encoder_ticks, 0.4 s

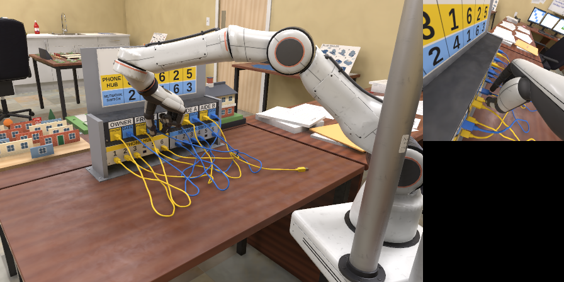R joints -58 42 61 -73 106 102, 566 487 147, 28 12 -95, 40 -92 0, 8, tips 21 45 177, 22 86 179, 8 62 104, -14 57 94, -30 56 84. Torso joints 369. Base. Camera -485 611 508, 90 -26 -36, -27 -96 2
1394,2524,2747,1217,3252,3209,8,21,45,177,22,86,179,8,62,104,-14,57,94,-30,56,84,369,0,0,2048

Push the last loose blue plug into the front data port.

1394,2524,2747,1216,3253,3209,0,22,53,177,23,77,179,9,62,105,-14,58,93,-30,56,85,369,0,0,2048
